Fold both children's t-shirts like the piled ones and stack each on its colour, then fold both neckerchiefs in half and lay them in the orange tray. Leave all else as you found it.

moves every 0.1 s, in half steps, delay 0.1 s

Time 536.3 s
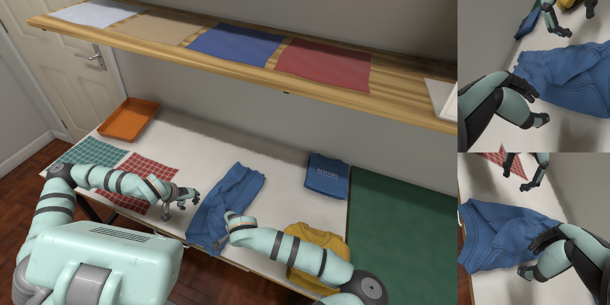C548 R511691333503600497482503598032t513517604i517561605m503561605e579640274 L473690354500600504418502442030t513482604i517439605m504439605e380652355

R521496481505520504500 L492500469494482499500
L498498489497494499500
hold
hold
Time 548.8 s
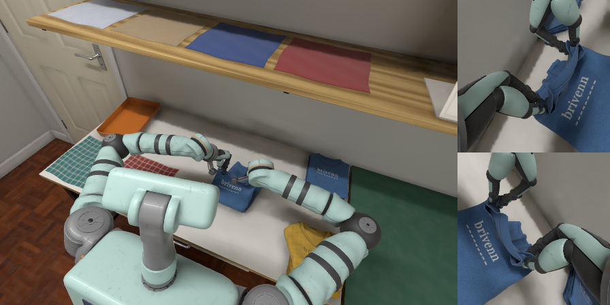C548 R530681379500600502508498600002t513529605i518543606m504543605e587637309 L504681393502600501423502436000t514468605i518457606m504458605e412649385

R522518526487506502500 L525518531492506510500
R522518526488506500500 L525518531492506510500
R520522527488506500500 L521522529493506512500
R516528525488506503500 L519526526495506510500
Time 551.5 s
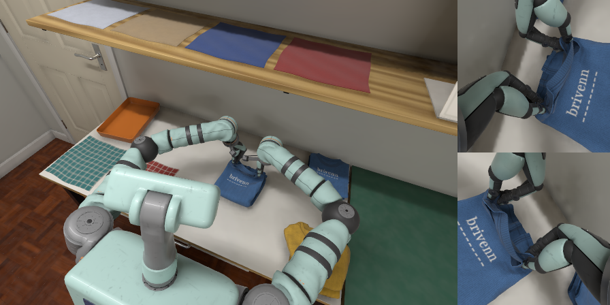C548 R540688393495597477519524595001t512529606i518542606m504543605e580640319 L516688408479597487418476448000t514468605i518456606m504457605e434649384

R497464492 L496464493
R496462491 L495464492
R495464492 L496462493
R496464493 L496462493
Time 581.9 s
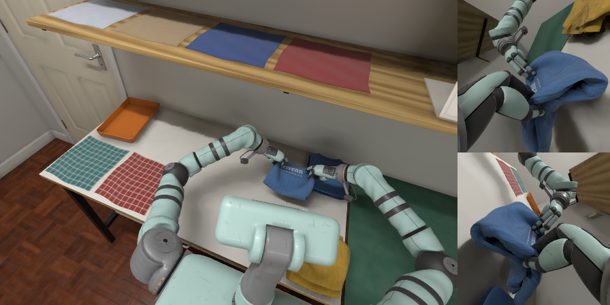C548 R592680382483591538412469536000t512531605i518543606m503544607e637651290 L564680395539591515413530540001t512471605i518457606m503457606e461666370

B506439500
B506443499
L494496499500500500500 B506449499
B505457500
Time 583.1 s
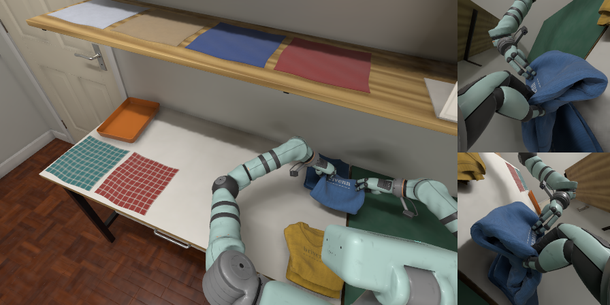C548 R631680370484591538412469536000t512531605i518543606m503544607e680651277 L604680383539591515413530540001t512471605i518457606m503457606e505666357

hold
hold
hold
hold
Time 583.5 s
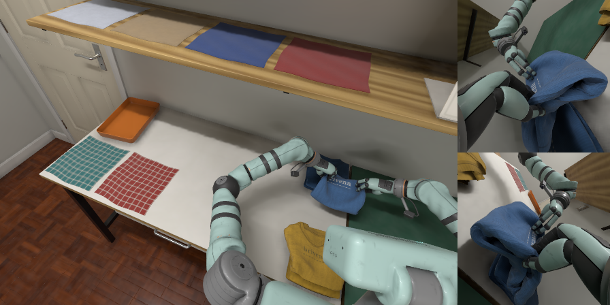C548 R632680370483591538412469536000t512531605i518543606m503544607e680651277 L604680383539591515413530540001t512471605i518457606m503457606e505666357

hold
hold
R500496519502500499500 L502496518503500501500
R503496541502502496500 L505496540504498499500
R506498549504502495500 L504498550506498498500
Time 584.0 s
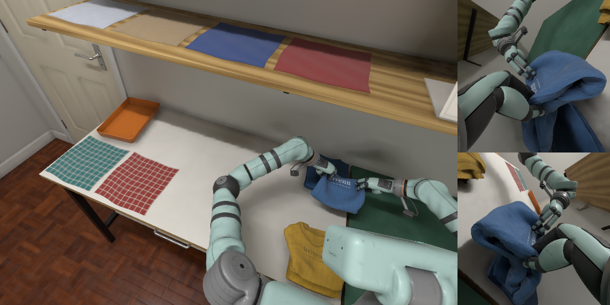C548 R632680373484591539412469536000t512531605i518543606m503544607e678651281 L605680386539591516413530540001t512471605i518457606m503457606e508665357

R506496549507502496500 L506496549507498500500
R505496547505502497500 L505496547507498500500
R507494548504504495500 L506494546506498498500
R507496548506504494500 L505496547506498498500
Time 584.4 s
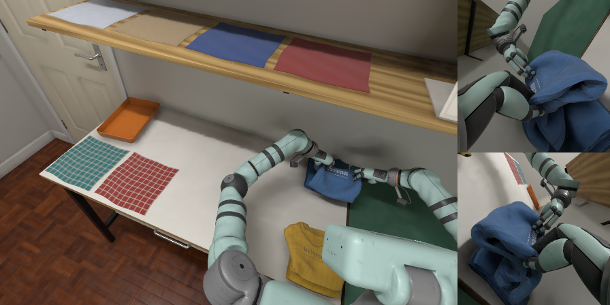C548 R634680383486590541412470536000t512531605i518543606m503544607e673652287 L606680396539590520413528540001t512471605i518457606m503457606e513664357

R505496547507502496500 L505496547507496500500
R505496547505502497500 L505496547507496500500
R504498543504502495500 L504498543507498500500
R502506525 L501506523
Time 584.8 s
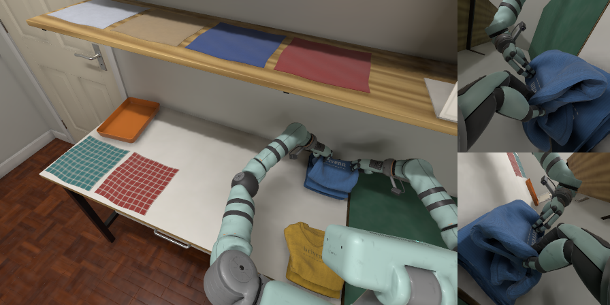C548 R636680395490589544411472537000t512531605i518543606m503544607e663652296 L607680408539589524412527540001t512471605i518457606m503457606e522660357

R501514504 L499512503
R499516496502502499500 L498516494
R498516494 L497518495
R499518496 L498518497
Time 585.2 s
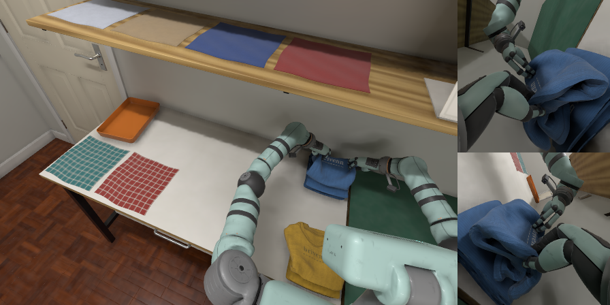C548 R636684399491589546411472537000t512531605i518543606m503544607e659654299 L608684411539589526412526540001t512471605i518457606m503457606e525660356

R499520496 L498518497
R499520496 L497518495
R497516495e492504505 L497518495
R497508495
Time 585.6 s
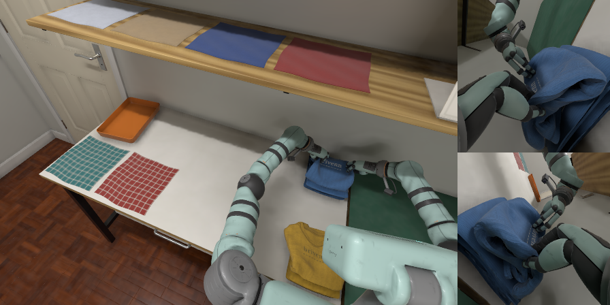C548 R636688399492589546411473537000t512531605i518543606m503544607e659656299 L608688411539588526412526540001t512471605i518457606m503457606e525662355

hold
L498496494
hold
hold
hold
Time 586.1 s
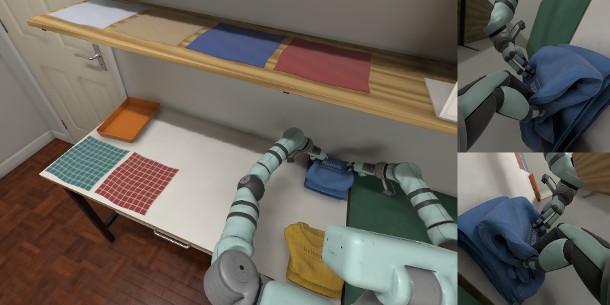C548 R636690398492589546411472537000t512531605i518543606m503544607e659656299 L608690411538588526412526540001t512471605i518457606m503457606e526663355

L497496495
R498496494 L496496493
hold
hold
R499496496
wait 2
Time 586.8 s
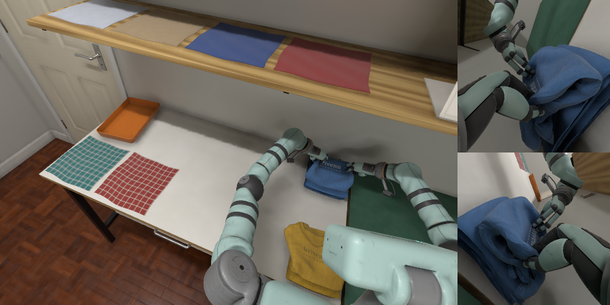C548 R636690398492589546411472537000t512531605i518543606m503544607e660656299 L608690411539588526412526540001t512471605i518457606m503457606e525663355

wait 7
R499494496 L498494497
R498484494 L497482495
R498472494 L497470492
R496466493 L496466493
R496464493 L496466493
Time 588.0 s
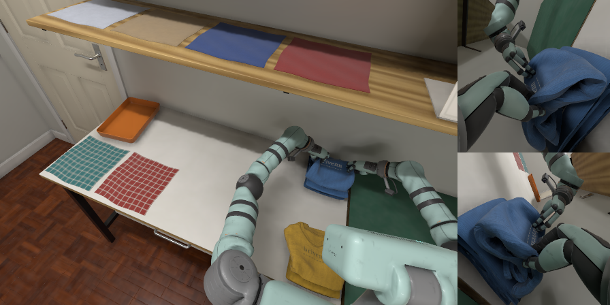C548 R636686398492589546411472537000t512531605i518543606m503544607e660655298 L608686411538589526412526540001t512471605i518457606m503457606e524662355

R497466492 L496466493
R498468494502500499500 L497468495
R501466502507502496500 L500468500509498499500
R503466508511504491500 L502466506515496497500
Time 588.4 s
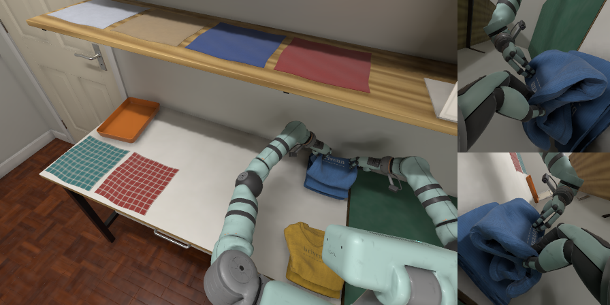C548 R636680398493588547411473537000t512531605i518543606m503544607e662652298 L607680410538588527412526540001t512471605i518457606m503457606e524659356

R503466508514504488500 L502466511517496496500
R504470509515504490500 L504468509518496498500
R508480512 L505480511
R507490514 L505492516
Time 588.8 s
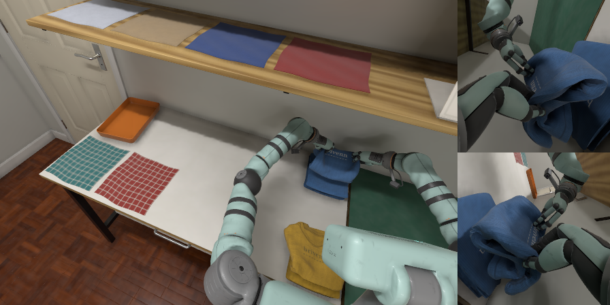C548 R638673401500583555410476537000t512531605i518543606m503544607e662649298 L609673414539584539411522540001t512471605i518457606m503457606e523656357

R506496517 L506496517502500499500
R505498516 L505498516
hold
hold
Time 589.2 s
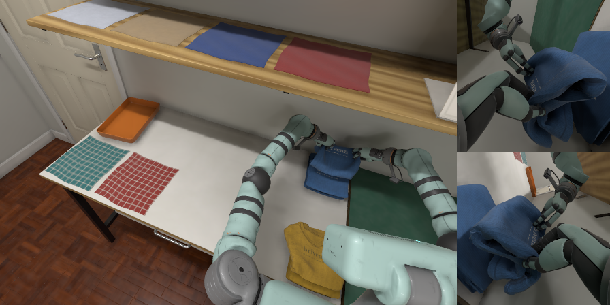C548 R639673405500583555410475537000t512531605i518543606m503544607e657648301 L610673418539583539411523541001t512471605i518457606m503457606e529653356

hold
R499496496 L497496495
hold
hold
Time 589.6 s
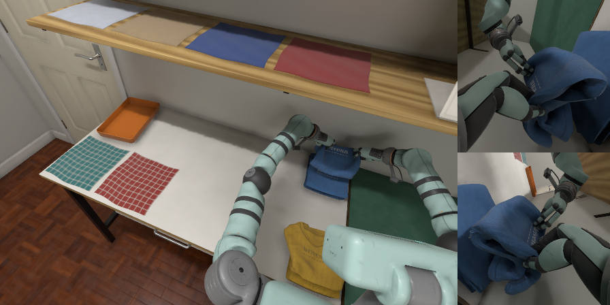C548 R639673405500583555410476537000t512531605i518543606m503544607e656648302 L610673418539583539411522540001t512471605i518457606m503457606e529653356

R498504494 L497504495
R498514494 L497514495
R499518496 L497518495
R499518496 L498518497
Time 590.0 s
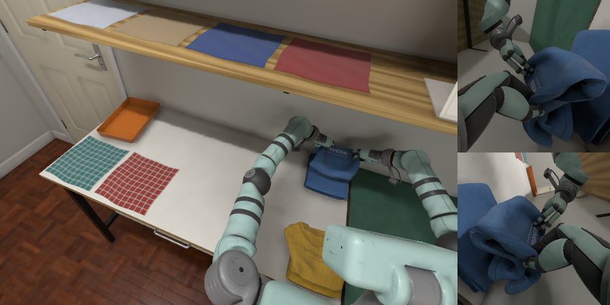C548 R639676405500583555410476537000t512531605i518543606m503544607e656649302 L610676418539583539411523541001t512471605i518457606m503457606e529654355

R499516496 L498516497
R498514494 L496514493
R496512486499500498500 L493512486498500501500
R490510478497500499500 L490510478497500502500e481512503
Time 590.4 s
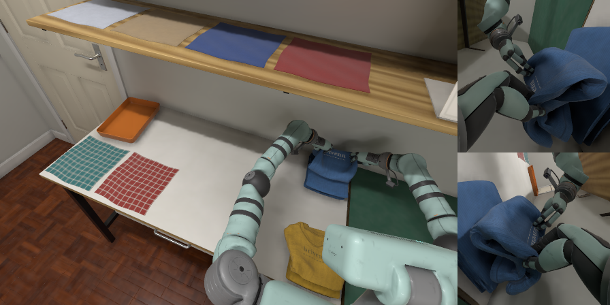C548 R639680405500583555410476537000t512531605i518543606m503544607e656652302 L610680418539583539411523540001t512471605i518457606m503457606e529656355

R490508473497500502500e517504489 L488508474496500501500
R490508473497498502500e513504491 L488508474496502501500
R491508479494498502500e502504496 L490508478494502502500
R494508483492498503500 L491510482492502503500
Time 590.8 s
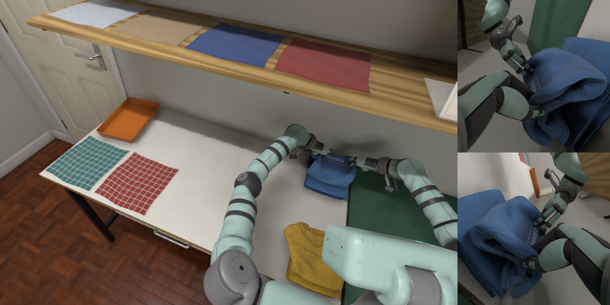C548 R637683400499585553410476537000t512531605i518543606m503544607e661653298 L608683413538585536411523540001t512471605i518457606m503457606e523660356

R495506484493498504500 L493508486493502504500
R495508484494498502500 L493506486495502503500
R495508484494498502500 L493506486494502502500
R493508486492498503500 L493508486492502503500
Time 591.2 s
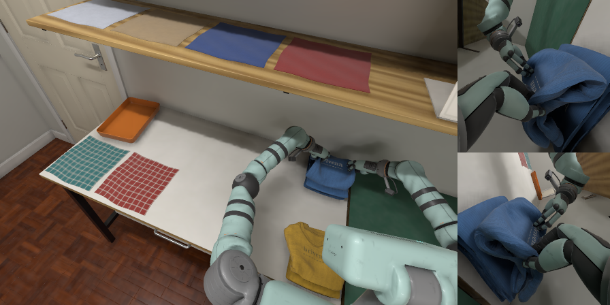C548 R636686397496588548410476537000t512531605i518543606m503544607e663654297 L607686410537588531411523540001t512471605i518457606m503457606e521662356

R494512487491498504500 L493512486491502504500
R495516489491498504500 L494516487491504504500
R495516489491498504500 L495518489491504504500
R498514489491498504500 L496514491491502504500
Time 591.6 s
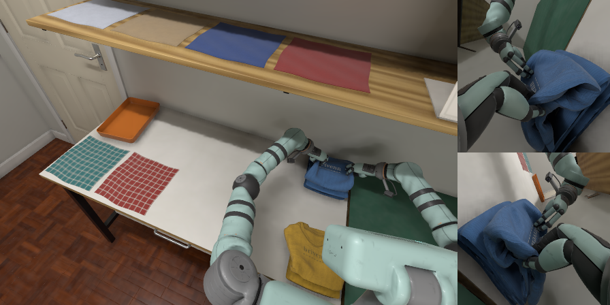C548 R635690395493591541410476538000t512531605i518543606m503544607e662655297 L606690408535591523412524541001t512471605i518457606m503457606e522663356

R499508491 L496506493
L497500495
hold
R498496497
hold
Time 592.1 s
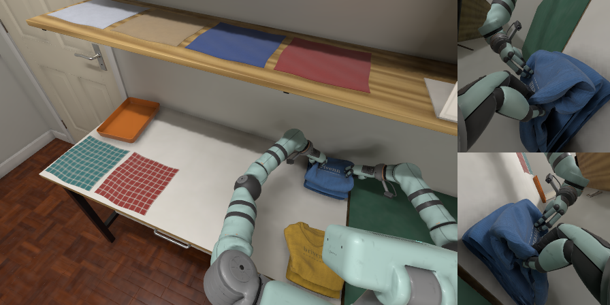C548 R635692394492592539410476538000t512531605i518543606m503544607e661656298 L606692407534592521412524540001t512471605i518457606m503457606e523663356

hold
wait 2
R499504496498498501500 L498502497498500501500
R501510497497498502500 L499510498497502502500
R500512500497500502500 L500514500497502502500
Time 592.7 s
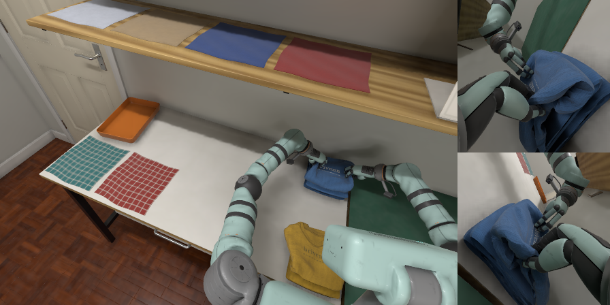C548 R635693394491592538410476537000t512531605i518543606m503544607e660656298 L606693407534592520412523540001t512471605i518457606m503457606e523663355

R500512500496500501500 L498512501497500502500
R499510498 L499508498497500502500
R501510497498500501500 L499508498
R502510499498500501500 L499510498498500501500
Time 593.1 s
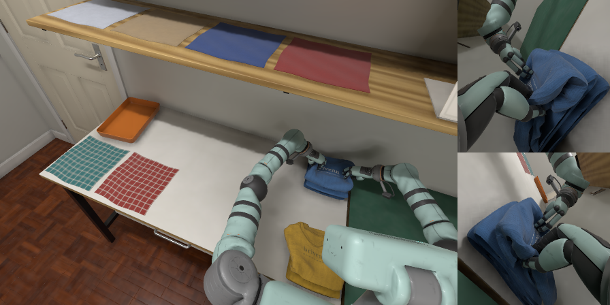C548 R635695395490593536410476537000t512531605i518543606m503544607e657657300 L606695408533593517412523540001t512471605i518457606m503457606e528662355

R500512500497498499500 L499510498
L497508499
hold
hold
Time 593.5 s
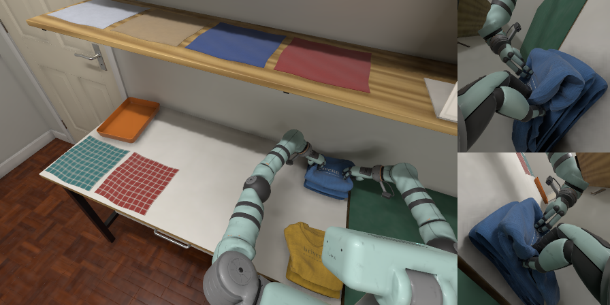C548 R635696395489593535410476537000t512531605i518543606m503544607e654657302 L606696408533593517412524540001t512471605i518457606m503457606e530661354

hold
R503508498498500497500t507541474i496472483 L497506499501502504500
R505508497496500493500t505532483i498480489m501490493 L496506501501502509500t505467483i498520489m501509494
R506506498495500492500t502509495i500503499m500506498 L494506502501500509500t502490495i500497499m501494498
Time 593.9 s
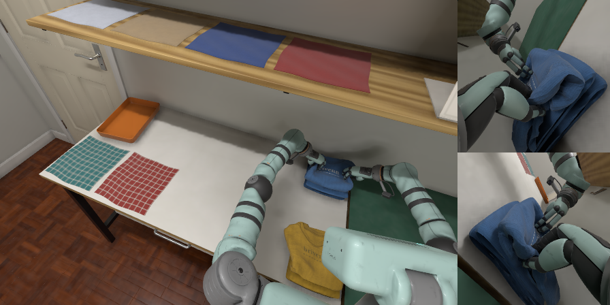C548 R635696395490594534410477537000t512531605i518543606m503544607e654657302 L606696408531594516412522541001t512471605i518457606m502457606e532660354

R508506497495500492500t501488499i500516499m499512498 L494506502503500508500t501510499i500484499m500483499
R507506496495500492500t500483500i500520500m498517499 L494504502504500509500t501515500i500480500m501483500
R505504497496500493500t500481501i499517499m499516500 L493502500504500509500t501517500i500484499m502485500
R502502496496500493500t500491500i500513499m500508500 L493500497503500508500t500508500i500487499m502493500
